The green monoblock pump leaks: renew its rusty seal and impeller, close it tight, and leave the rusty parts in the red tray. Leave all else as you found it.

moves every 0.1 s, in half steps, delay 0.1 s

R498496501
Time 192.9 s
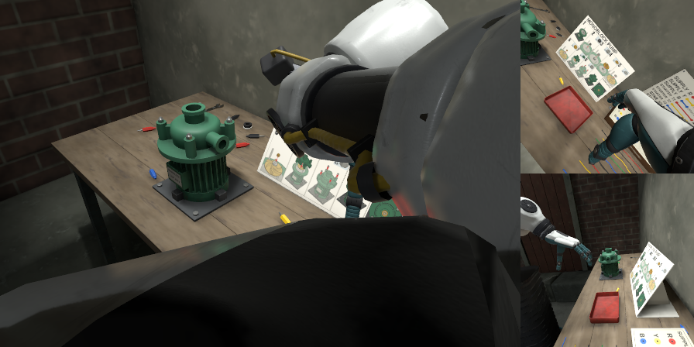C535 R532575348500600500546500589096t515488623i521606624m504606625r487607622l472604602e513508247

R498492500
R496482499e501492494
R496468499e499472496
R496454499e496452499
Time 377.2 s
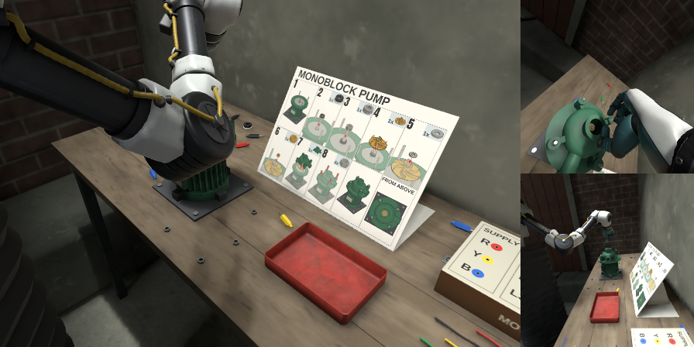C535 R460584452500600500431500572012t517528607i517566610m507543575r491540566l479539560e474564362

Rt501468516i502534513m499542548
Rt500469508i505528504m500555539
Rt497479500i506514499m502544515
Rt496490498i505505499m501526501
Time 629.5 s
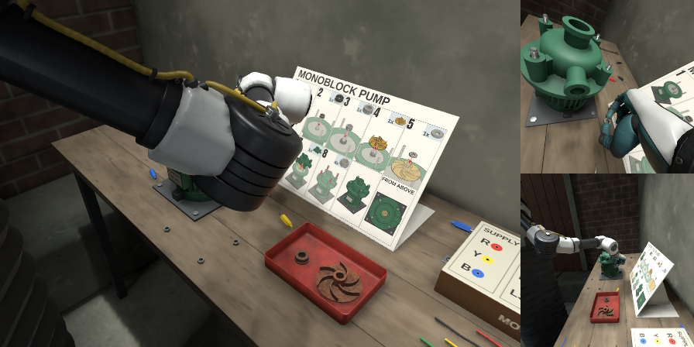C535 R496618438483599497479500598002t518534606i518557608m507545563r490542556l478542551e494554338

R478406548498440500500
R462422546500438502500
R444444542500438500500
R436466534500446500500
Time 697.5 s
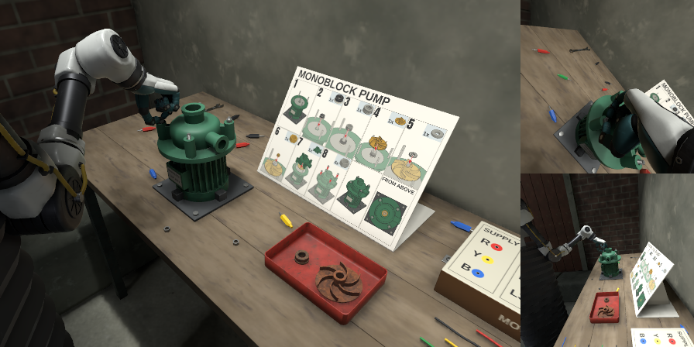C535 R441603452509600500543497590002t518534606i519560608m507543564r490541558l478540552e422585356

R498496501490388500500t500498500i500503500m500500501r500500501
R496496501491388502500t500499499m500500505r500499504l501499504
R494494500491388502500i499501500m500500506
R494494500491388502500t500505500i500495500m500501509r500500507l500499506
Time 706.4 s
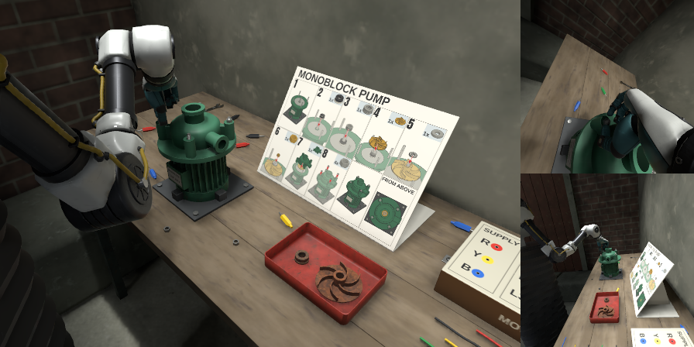C535 R441604452508600499463504593009t517530606i518565608m506544574r490541566l479539560e446582357

hold
hold
hold
hold
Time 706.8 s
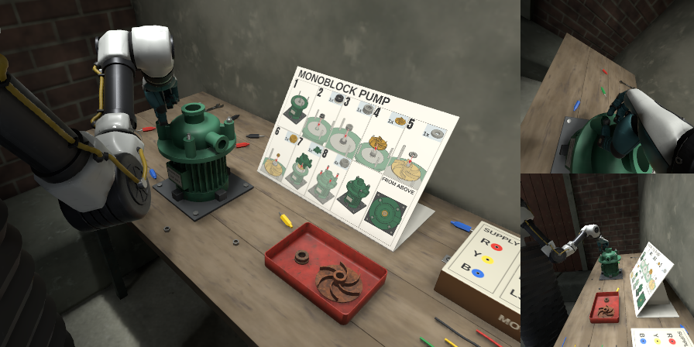C535 R441604452509600499463504593009t517530606i518565608m506544574r490541566l479539560e445582357

Rt500505500i500495500
R499496498
hold
Rt500497500i500495500
hold
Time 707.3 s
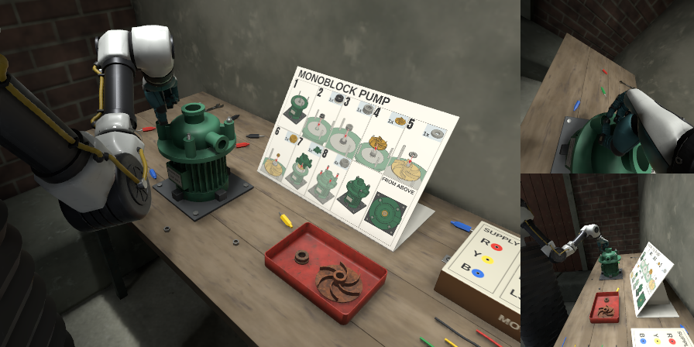C535 R441604452509600499463504593003t517534607i518560608m506544574r490541566l479539560e445582357

Ri500495500
Rt501502499i501498499
Rt501508497i501494496m500500498r500500498l500500498
Rt502514493i503488492m500500497r500500497l501500497
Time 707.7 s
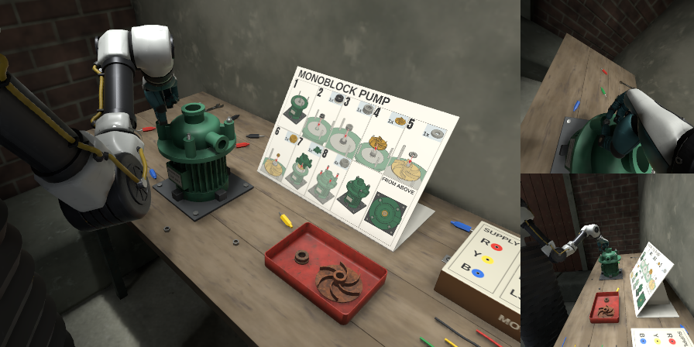C535 R441604452509600499463504593003t518532606i519557608m506544574r490541566l479539559e445582357

Rt502516491i503485489m500500497
R499498498500506500500t502515492m500500497r500500497l501501497
R499498498502518500500t502517491i504482488m500500497r500500497
R499498498504530501500m500500497l500500498
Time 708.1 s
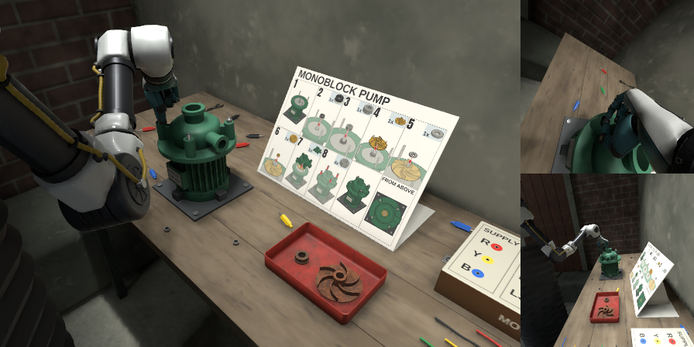C535 R441603452509600499466504594002t518534606i519558608m506544570r490541562l479540556e445582357

R499498498504538499500m500500497r500500497l500500498
R499498498502542499500
R500498498502542499500m500500497r500501497l500501498
R500500498502538499500
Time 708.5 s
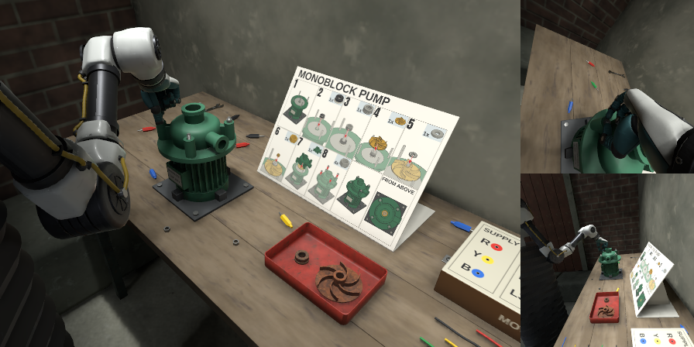C535 R441603452508600499493501600002t515534606i519558609m506544567r491541559l479540553e438584355

R498498500500496500500m500500497r499501498l500501498
hold
R500498498
Rt505517490m500501499r500501499l500501499
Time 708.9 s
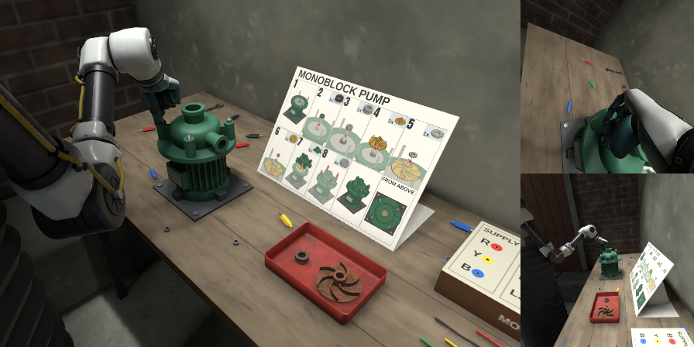C535 R441603452508600500494501600002t515534606i518558609m506544563r490542557l478541551e436585355

hold
Rt505515492i503484489
Rt502506497i501493496
Rt500499500i500501500m500499501r500499501l500499501
Rt499497501i499503500
Rt499495501i499505500
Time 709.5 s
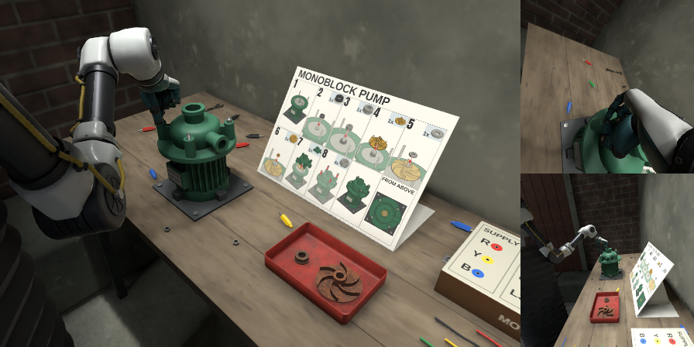C535 R441603452508600500494501600002t515534606i519558609m506544563r490542556l478542551e437585355

Rt501494500i499507499m500499504r500500503l501499502
Rt502498499m500500506r500499504l501499505
Ri500502499m500500506
R496494499t501499500i499502500m500500506r500499505
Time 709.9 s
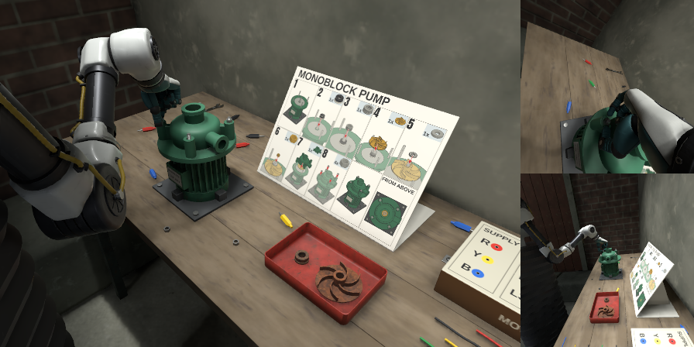C535 R441604452508600499494501600011t516528606i518565608m506543567r490541559l478540554e436585355

R498478500i500501500m500500505r500500504l500500502
R497458497
R491460469500506502500r500500502l500500502
R484478432500514506500r500500502
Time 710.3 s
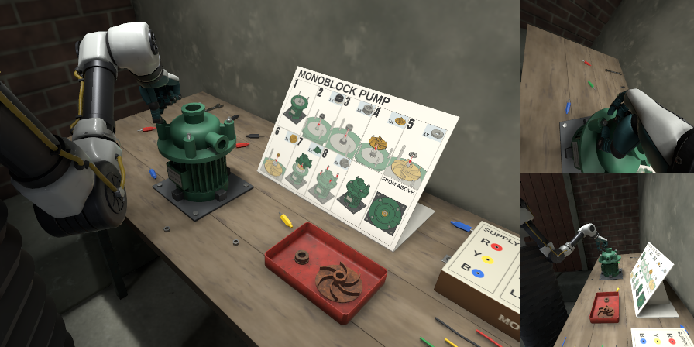C535 R441600452508600499494501600012t517527606i517567608m506543574r490540564l478540557e437584356

R484514407501512513500t501500500
R487542402500506516500l500500501
R496566406500502518500
R502578416500498518500l501499501
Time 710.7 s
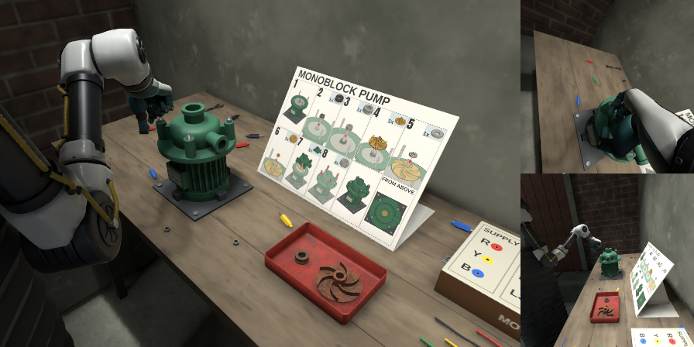C535 R438602435500600500502500600013t517527606i518567608m506543574r490540566l478540559e439588340

R510588426500494516500
R514594435501492515500
R524596446501490513500
R530594456500488510500
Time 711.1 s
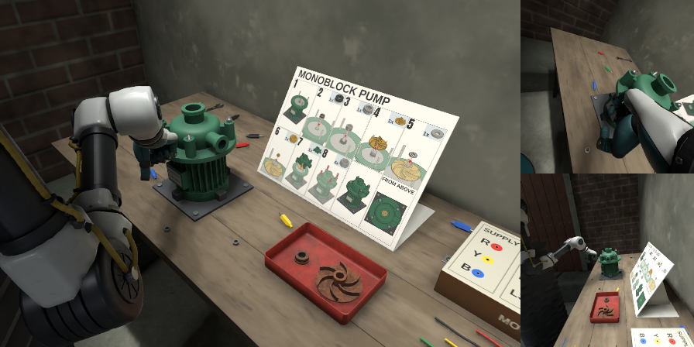C535 R440620419488599499498500600013t518527606i518567608m506543574r490540566l479539560e453586317

R531578468500490506500
R525556483501492502500
R516530494
hold
